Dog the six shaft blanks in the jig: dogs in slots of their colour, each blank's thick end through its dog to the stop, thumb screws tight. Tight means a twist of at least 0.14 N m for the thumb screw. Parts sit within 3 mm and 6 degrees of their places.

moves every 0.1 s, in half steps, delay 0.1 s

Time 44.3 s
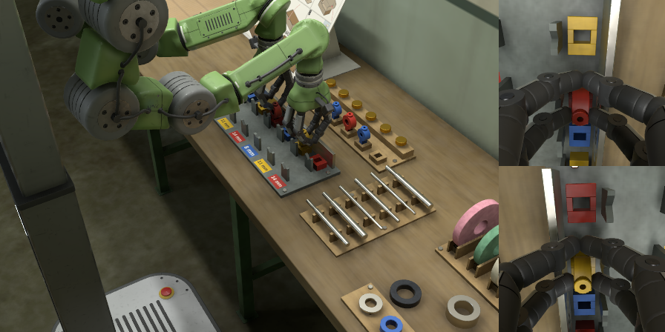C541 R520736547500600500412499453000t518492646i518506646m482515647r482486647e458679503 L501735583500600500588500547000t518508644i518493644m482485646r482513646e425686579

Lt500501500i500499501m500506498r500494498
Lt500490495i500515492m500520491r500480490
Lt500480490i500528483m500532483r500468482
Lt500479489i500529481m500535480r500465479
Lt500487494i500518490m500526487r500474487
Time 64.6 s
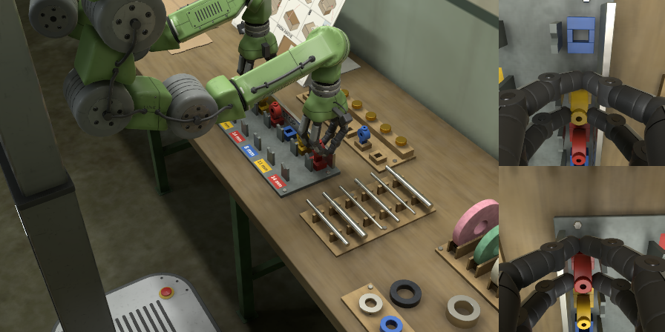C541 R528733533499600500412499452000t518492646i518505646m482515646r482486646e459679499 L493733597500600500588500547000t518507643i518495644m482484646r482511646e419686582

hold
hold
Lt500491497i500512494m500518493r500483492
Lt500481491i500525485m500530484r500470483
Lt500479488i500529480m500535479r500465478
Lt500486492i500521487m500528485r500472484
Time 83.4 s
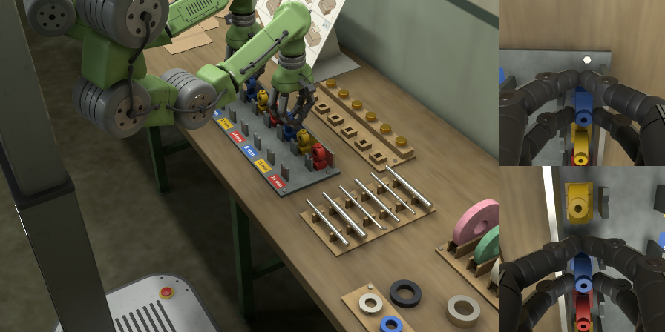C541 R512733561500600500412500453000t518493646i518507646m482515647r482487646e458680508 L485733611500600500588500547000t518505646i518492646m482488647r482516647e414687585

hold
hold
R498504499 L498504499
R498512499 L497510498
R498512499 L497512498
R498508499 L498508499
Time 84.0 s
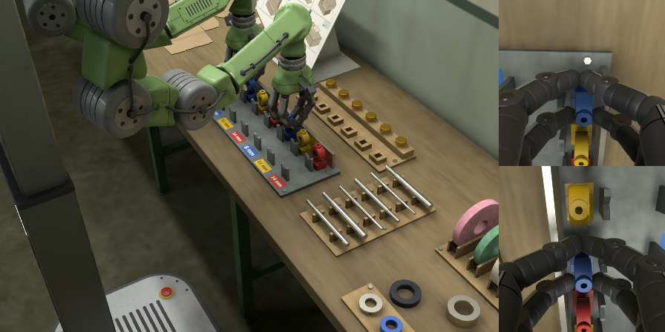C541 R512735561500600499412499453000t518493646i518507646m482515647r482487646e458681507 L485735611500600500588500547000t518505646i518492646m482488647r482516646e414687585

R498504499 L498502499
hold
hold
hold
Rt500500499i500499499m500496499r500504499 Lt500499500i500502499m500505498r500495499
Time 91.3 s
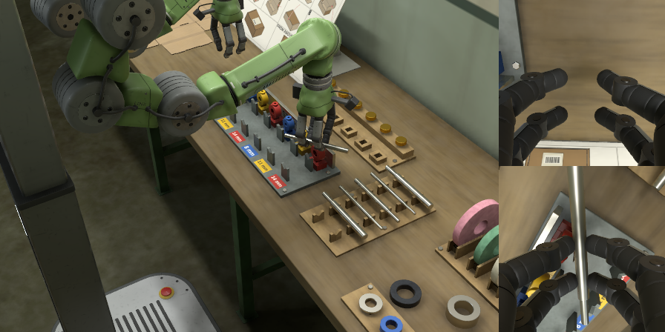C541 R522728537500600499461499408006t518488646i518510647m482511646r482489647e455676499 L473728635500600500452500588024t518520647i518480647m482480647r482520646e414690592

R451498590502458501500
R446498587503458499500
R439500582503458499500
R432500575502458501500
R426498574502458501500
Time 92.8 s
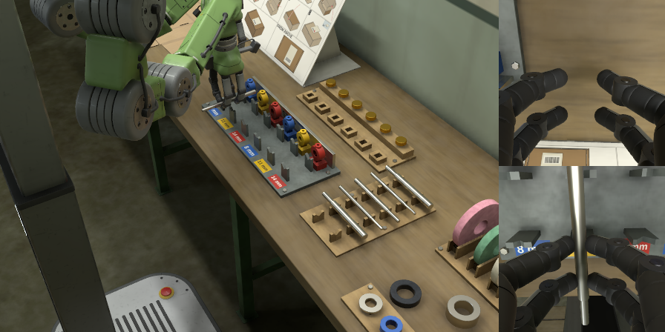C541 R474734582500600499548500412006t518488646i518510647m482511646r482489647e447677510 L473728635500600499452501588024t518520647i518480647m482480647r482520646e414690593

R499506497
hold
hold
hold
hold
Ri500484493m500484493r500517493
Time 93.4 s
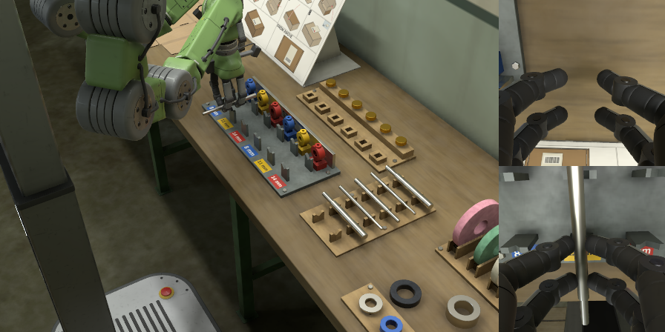C541 R474735582500600500548500412006t518488646i518510647m482511646r482489647e447677510 L473728635500600499452501588024t518520647i518480647m482480647r482520646e414690593

hold
R499498497
hold
R499498497
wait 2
R504506500500504500500
R508512503500506500500
R506514501
R504512500
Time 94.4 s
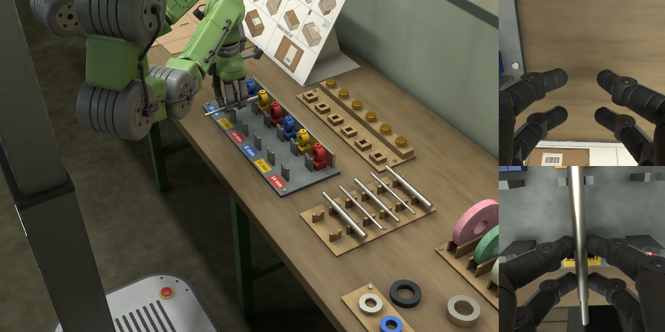C541 R476737583500600500545500411006t518488646i518510647m482511646r482489647e448678511 L473728635500600499452501588024t518520647i518480647m482480647r482520646e414690593

R501510498
R503504499
R504500500
R506500501
R506500501
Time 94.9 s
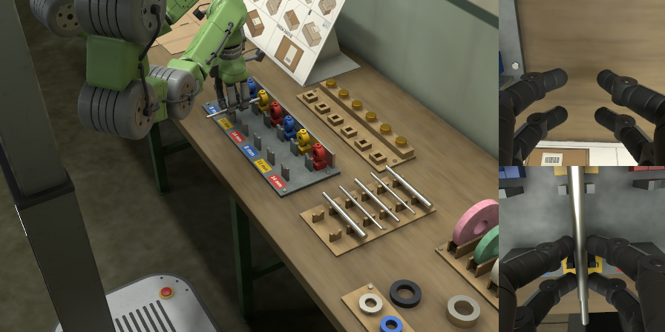C541 R477739583500600500545500411006t518488646i518510647m482511646r482489647e448679512 L473728635500600499452501588024t518520647i518480647m482480647r482520646e414690593

hold
hold
hold
R498500496t500508497i500488495m500488495r500513495
Rt500503499i500496498m500496498r500504498
Rt500499500i500501500m500501500r500499500
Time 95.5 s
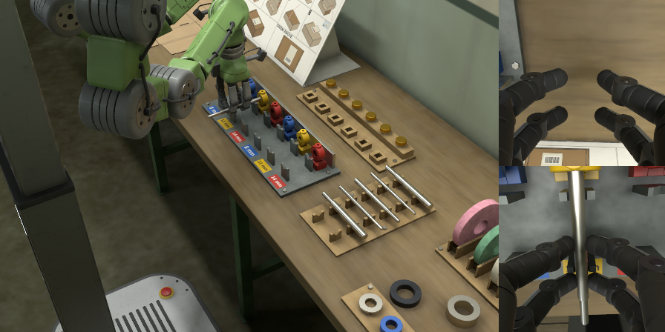C541 R477739584500600500545500411006t518488646i518510647m482511646r482489647e449679512 L473728635500600499452501588024t518520647i518480647m482480647r482520646e414690593

Rt500499500i500501500m500501500r500499500
Rt500498500i500502500m500502500r500498500
Rt500498500i500502500m500502500r500498500
Rt500494500i500507500m500506500r500493500
Rt500489500i500512500m500511500r500488499
Rt500491500i500511500m500510500
Rt500495500
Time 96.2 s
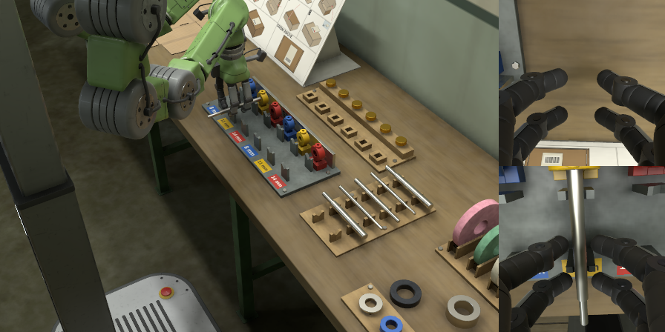C541 R477739583500600500545500411026t518478647i518520647m482520647r482479647e449679512 L473728635500600499452501588024t518520647i518480647m482480647r482520646e414690593

Rr500498500
hold
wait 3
R499490497
R499478497
R498460499
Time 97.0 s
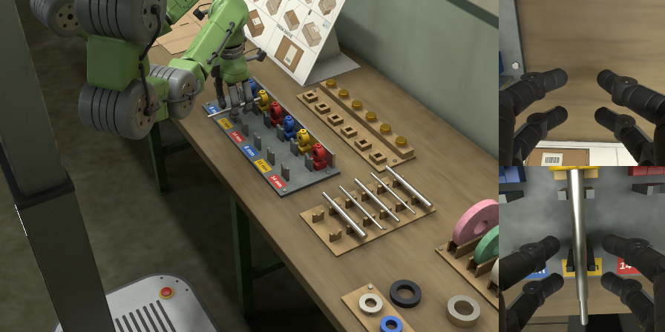C541 R477738583500600500545500411034t518475647i518525647m482525647r482475647e449678512 L473728635500600499452501588024t518520647i518480647m482480647r482520646e414690593

R502448497500502500500
R518458483500510500500
R536478466500520500500
R555492445500530500500
R568498432500538500500
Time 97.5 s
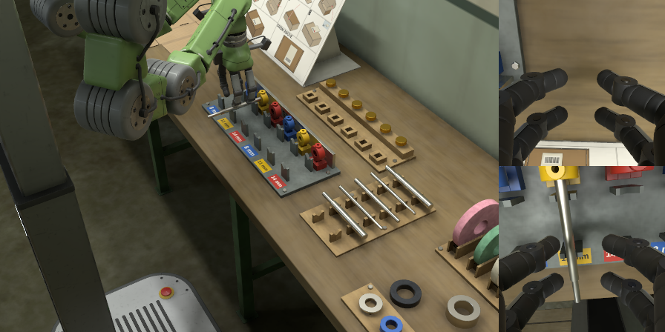C541 R482729579500600500536500407034t518475647i518525647m482525647r482475647e449675509 L473728635500600499452501588024t518520647i518480647m482480647r482520646e414690593

R574500423498540499500
R572500422498542499500
R568498420498542499500
R564500420498542499500
R562498419498542499500
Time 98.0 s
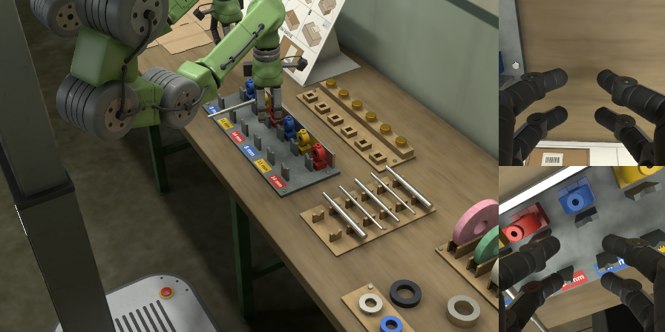C541 R502729559499600500499500400034t518475647i518525647m482525647r482475647e451676501 L473728635500600499452501588024t518520647i518480647m482480647r482520646e414690593

R558500414498540499500
R557500413498540499500
R552500412498542499500
R550500411498542499500
R547498409498540499500e508496486
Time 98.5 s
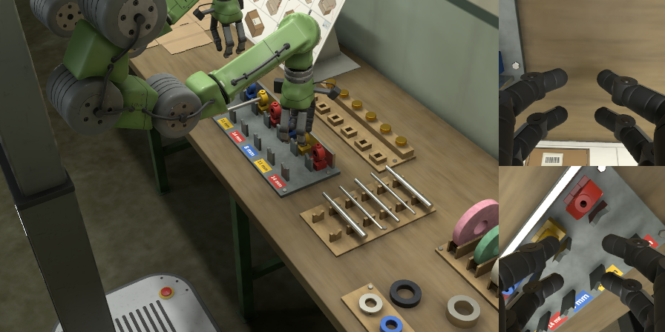C541 R517729537499600500462500407034t518475647i518525647m482525647r482475647e452677497 L473728635500600499452501588024t518520647i518480647m482480647r482520646e414690593

R545498408498542499500e510496487
R541498408498542499500e512498489
R539500404498542499500e515502488
R537500403498540499500e517502487
R533500401498540499500e518500486
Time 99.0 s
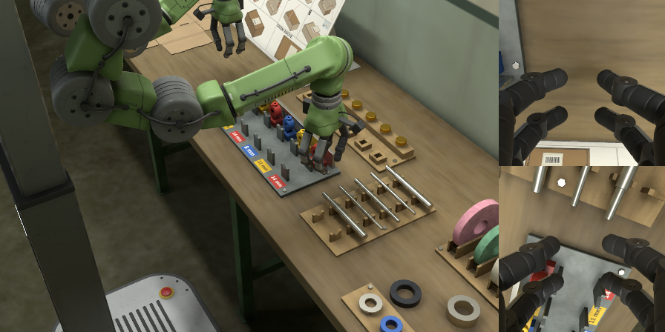C541 R529729512499600500430500428034t518475647i518525647m482525647r482475647e455677493 L473728635500600500452501588024t518520647i518480647m482480647r482520646e414690593

R531504401498540499500
R523522418498534499500
R516540437498526499500
R507534466498514499500
R500518488
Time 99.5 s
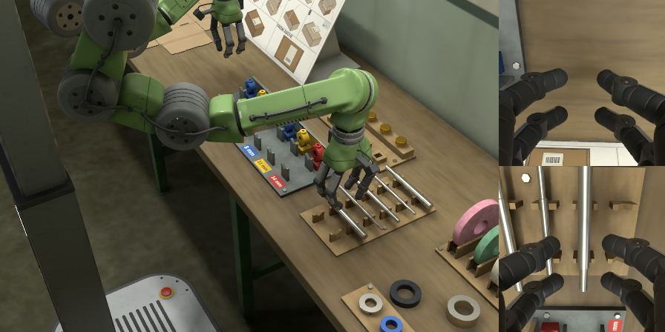C541 R535735491499600501412500452034t518475647i518525647m482525647r482475647e459679490 L473728635500600500452501588024t518520647i518480647m482480647r482520646e414690593

R498506499
hold
hold
hold
hold
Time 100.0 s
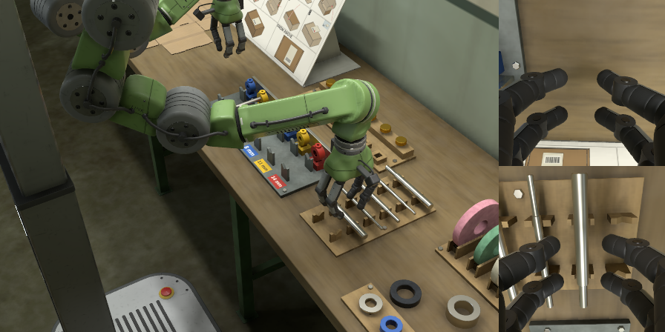C541 R536736490500600500412500453034t518475647i518525647m482525647r482475647e459680490 L474728635500600500452501588024t518520647i518480647m482480647r482520646e414690592

hold
R497498501
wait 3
R496512502t500506500i500494500m500495500r500505500
R494526506
R494530506t500506500i500494500m500495500r500505500
R496526502t500506500i500493500m500495500r500505500
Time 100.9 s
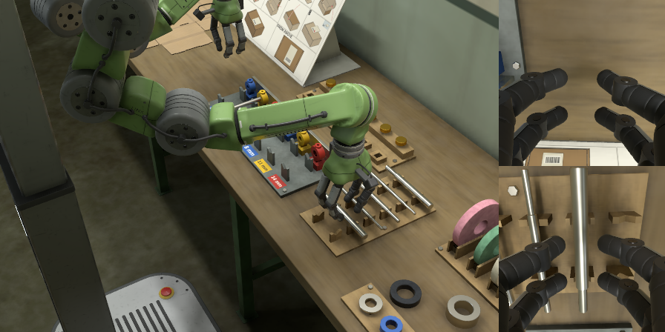C541 R535740491500600500412500453023t518481647i518519647m482520647r482480647e458681490 L473728635500600500452501588024t518520647i518480647m482480647r482520646e414690593

R497520501t500506500i500493500m500495500r500505500
R497512501t500506500i500493500m500495500r500505500
Rt500506500i500493499m500495500r500505500
Rt500500499i500498499m500495500r500505500
Rt500500499m500495500r500506500
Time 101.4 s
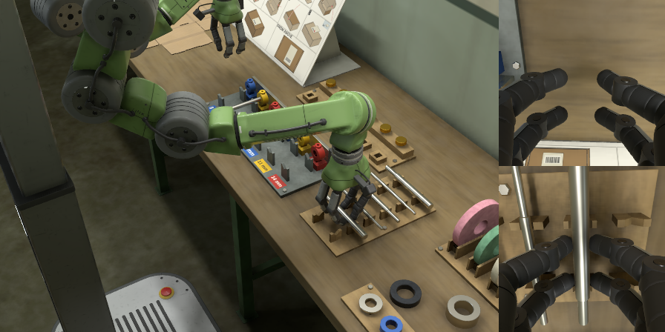C541 R535743492500600500412500453012t518486647i518513647m482514647r482486647e457683490 L473728635500600500452501588024t518520647i518480647m482480647r482520646e414690593

Rt500505499i500494498m500497499r500504499
Rt500511496i500487495m500490495r500511495
Rt500516494i500480491m500483492r500518491
Rt500517493i500478490m500480491r500520490
R498492499t500516493
R496480502500498500500i500478490
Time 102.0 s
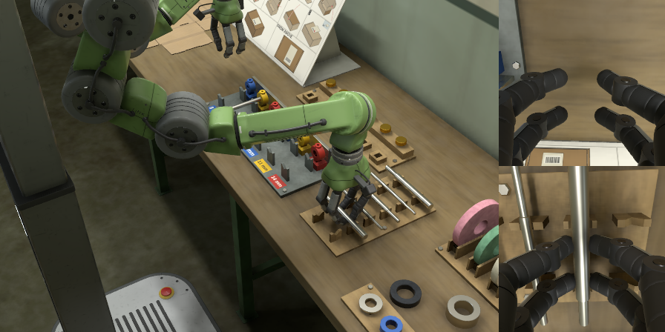C541 R535743492500600500412500453009t518488647i518512647m482512646r482488646e457683490 L474728635500600500452501588024t518520647i518480647m482480647r482520646e414690592

R492460524500488500500m500481491
R484444552500476500500
R475434579500462500500
R465436598500452500500
R458458606500448500500
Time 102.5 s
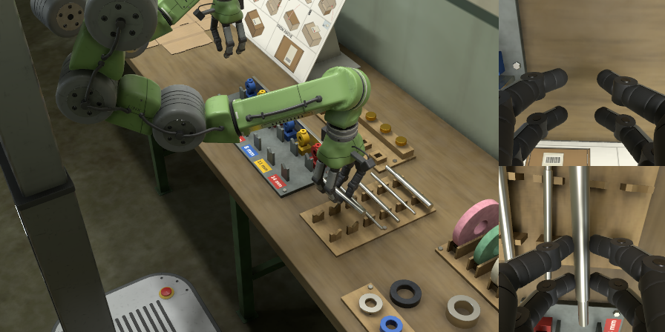C541 R531731504500600500424500435009t518488647i518512647m482512646r482488646e455677493 L474728635500600500452500588024t518520647i518480647m482480647r482520646e414690593

R456484602502446501500
R450496599502446501500
R445498596502446501500
R441500591502448501500
R438500589502448501500
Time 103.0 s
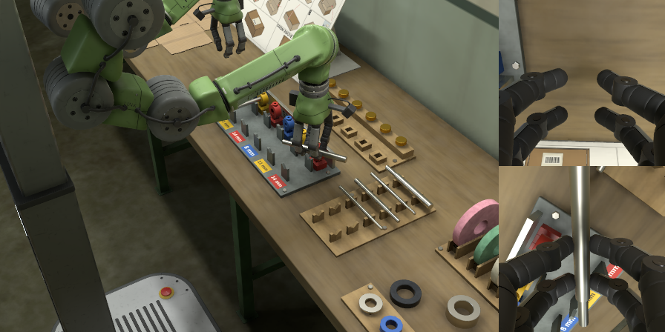C541 R518728530500600499463499407009t518488647i518512647m482512646r482488646e450676496 L474728635500600500452500588024t518520647i518480647m482480647r482520646e414690593

R433500585502446501500
R429498583502446501500
R424498580502448501500
R421498578502448501500e493510512
R416498575502446501500e494514513
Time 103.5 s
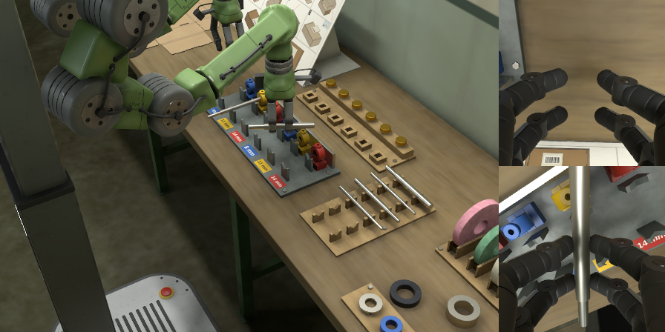C541 R500728552500600499510499401009t518488647i518512647m482512646r482488646e447676498 L473728635500600500452501588024t518520647i518480647m482480647r482520646e414690593

R416498570502448501500e493508515
R425500557502456501500e494502513
R441504541502468501500
R468522520502482501500
R489538507
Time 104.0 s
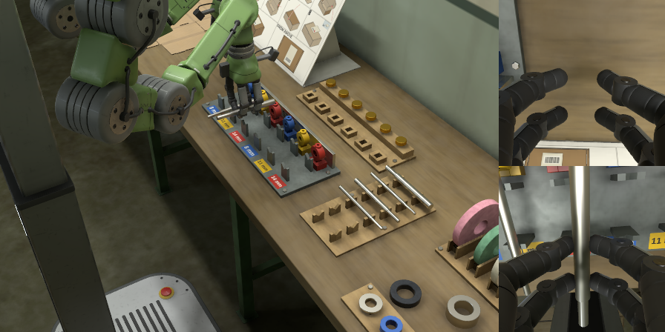C541 R482729568500600499547499411009t518488647i518512647m482512646r482488646e446678501 L473728635500600500452501588024t518520647i518480647m482480647r482520646e414691593

R498536499
R499518497
R499506497
hold
hold
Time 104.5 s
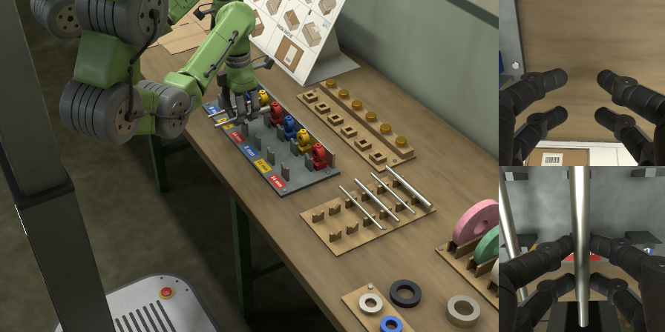C541 R482735568500600500548500412009t518488647i518512647m482512646r482488646e445681500 L473728635500600499452501588024t518520647i518480647m482480647r482520646e414691593

hold
R503504499
R506512501
R505516503
R503514502
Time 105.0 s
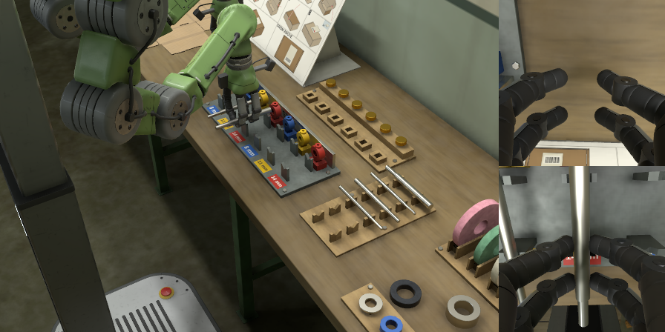C541 R483738569500600500548500412009t518488647i518512647m482512646r482488646e446682501 L473728635500600499452501588024t518520647i518480647m482480647r482520646e414691593

R503508499
R503504499
R506500501
R508500503
R506500501
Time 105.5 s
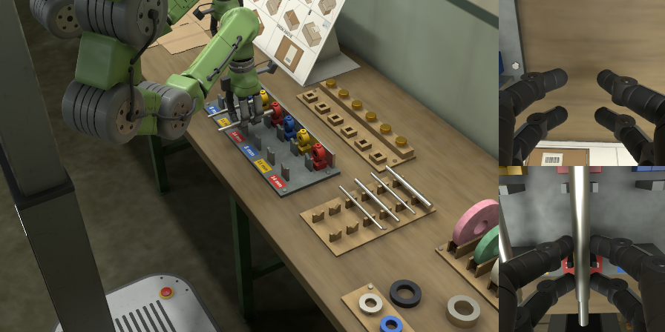C541 R484739569500600500548500412008t518488647i518512647m482512646r482488646e447682502 L473728635500600500452501588024t518520647i518480647m482480647r482520646e414691593

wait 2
R498498499
R498500499t500511496i500483493m500485494r500514494
Rt500504499i500494498m500495498r500505498
Rt500499500i500501500m500501500r500499500
Rt500499500i500501500m500501500r500499500
Rt500498500i500502500m500502500r500498500
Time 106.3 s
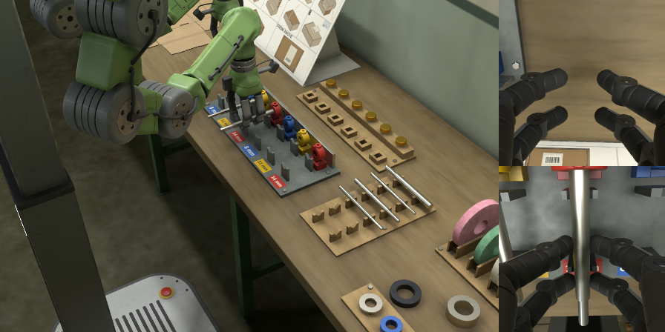C541 R485739570500600500548500412012t518486647i518514647m482514647r482486647e447682502 L473728635500600500452501588024t518520647i518480647m482480647r482520646e414691593

Rt500498500i500502500m500502500r500498500
Rt500494500i500506500m500505500r500495500
Rt500490499i500510499m500510500r500490500
hold
hold
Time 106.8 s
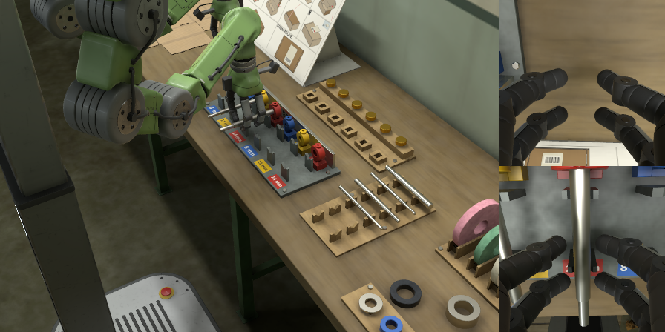C541 R485739570500600500548500412030t518477647i518523647m482523647r482478647e447682502 L473728635500600499452501588024t518520647i518480647m482480647r482520646e414691593

hold
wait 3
R499496497
R499490497
R498480499
R498460499
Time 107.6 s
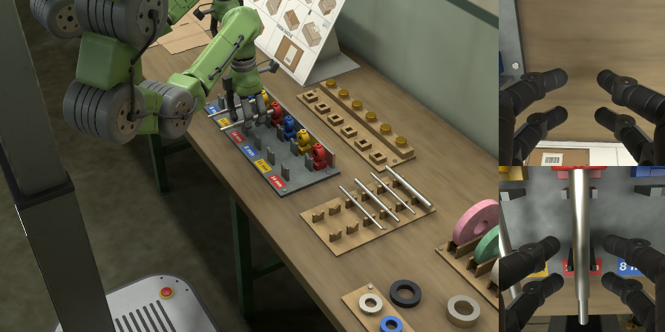C541 R485738569500600500548500412034t518475646i518525646m482525647r482475647e447681502 L473728635500600499452501588024t518520647i518480647m482480647r482520646e414691593

R500448496500502500500
R515458479500512500500
R531478458499524502500
R549490436499538502500
R564496420500546500500
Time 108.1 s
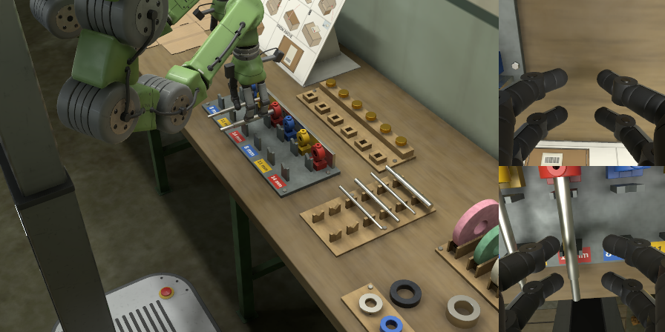C541 R489729564499600500537500407034t518475646i518525646m482525647r482475647e447678500 L473728635500600499452501588024t518520647i518480647m482480647r482520646e414691593

R568500413498552499500
R568500410498554499500
R568500413498554499500
R568500413498552499500
R568500413498552499500
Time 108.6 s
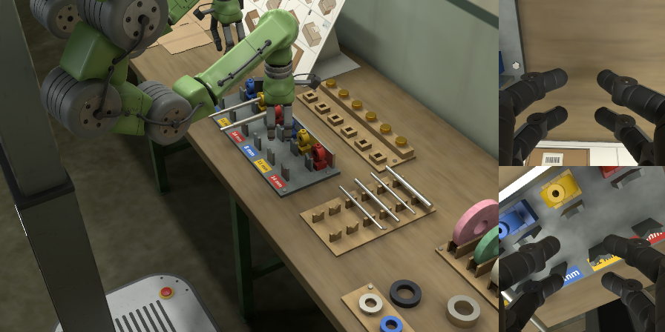C541 R507729541499600500490500401034t518475646i518525646m482525647r482475647e447679495 L473728635500600499452501588024t518520647i518480647m482480647r482520646e414691593

R569500411498552499500
R569500411498554499500
R569500411498554499500
R568498413497552498500
R568498413497552498500
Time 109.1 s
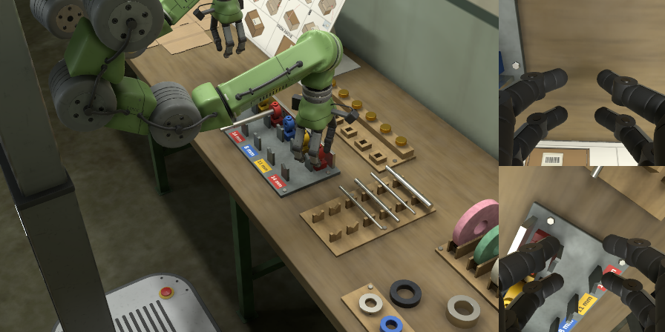C541 R526729519499600501445500417034t518475646i518525646m482525647r482475647e455680495 L473728635500600500452501588024t518520647i518480647m482480647r482520646e414691593

R570500414498554499500
R569504416498552499500
R557522427498542499500
R541538445499532497500
R521536470499518497500
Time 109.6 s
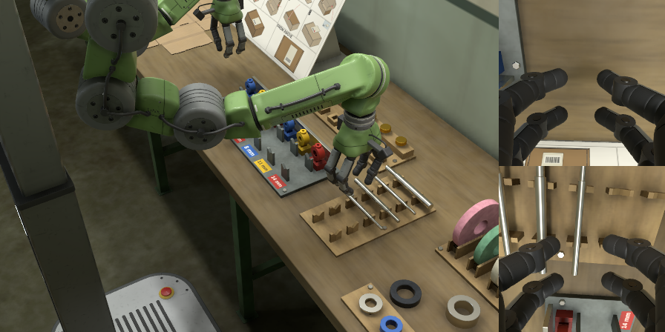C541 R543732498498600500415499448034t518475646i518525646m482525647r482475647e468681492 L474728635500600500452501588024t518520647i518480647m482480647r482520646e414691593

R506520490
hold
R499498502498500499500
R499498502
hold
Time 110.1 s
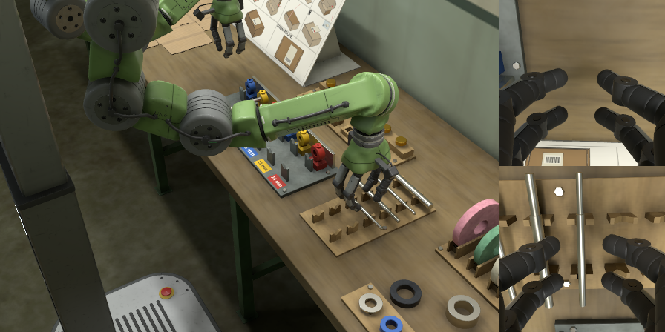C541 R545736495499600500412499452034t518475646i518525646m482525647r482475647e468683492 L473728635500600500452501588024t518520647i518480647m482480647r482520646e414691593

R498502499t500502500i500498500m500497500r500503500
R497512501t500504500i500495500m500494500r500505500
R497522501t500504500r500505500
R497528501t500504500i500495500m500494500r500505500
R497526501t500504500i500495500m500494500r500505500
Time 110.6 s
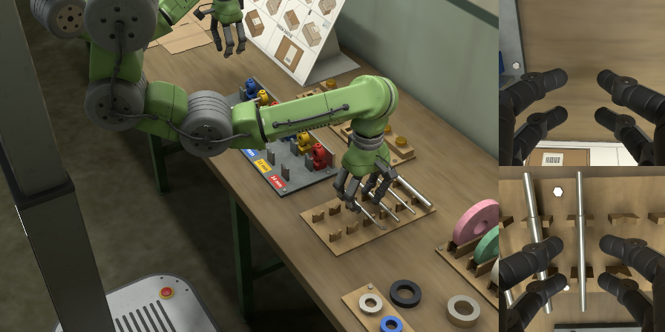C541 R545739496499600500412499452026t518479646i518521646m482520647r482479647e468684492 L473728635500600500452501588024t518520647i518480647m482480647r482520646e414691593

R498520499t500504500i500495500m500494500r500505500
R498512499t500504500i500495500m500494500r500505500
Rt500504500i500495500m500494500r500505500
Rt500504500i500495500m500494500r500505500
Rt500504500i500495500m500494500r500505500
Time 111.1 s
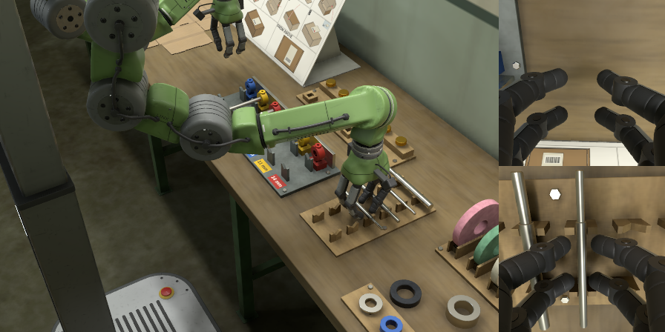C541 R545743496499600500412499452013t518485646i518514647m482512647r482486647e468685492 L474728635500600500452501588024t518520647i518480647m482480647r482520646e414691593

Rt500504500i500495500m500499499r500505500
Rt500504500i500495500r500501500
Rt500504500i500499500
Rt500502499i500496498m500493498r500506498
Rt500505497i500490495m500487496r500512495
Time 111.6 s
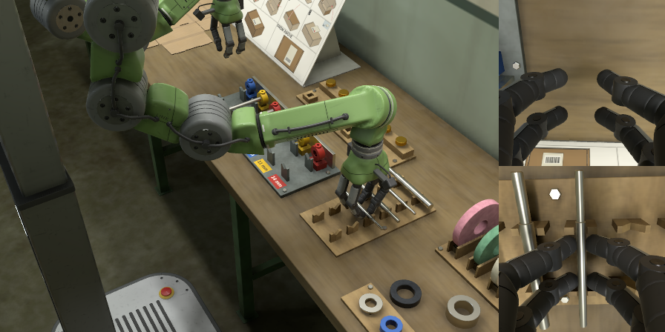C541 R545743496499600500412499452005t518489647i518511647m482511647r482489647e468685492 L473728635500600500452501588024t518520647i518480647m482480647r482520646e414691593

R497498501t500505497i500488495m500487495r500512495
R498490499
R496480502500502500500i500491496
R484462518500510500500t500506497
R467448541500518500500
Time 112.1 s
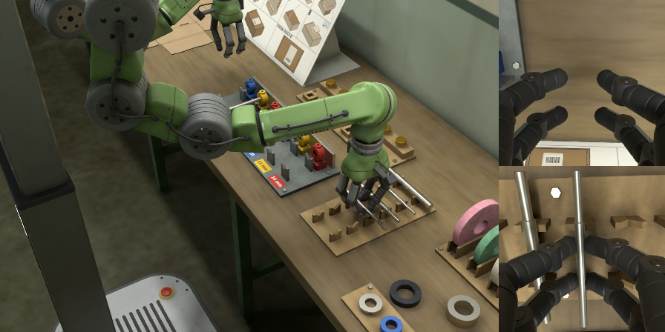C541 R543740497499600500411499455004t518489646i518509646m482509647r482490647e467684492 L474728635500600500452500588024t518520647i518480647m482480647r482520646e414691593

R449442563500528500500
R437450579500534500500
R433470585500538500500
R433488585500538500500
R433498585502540501500e464504508
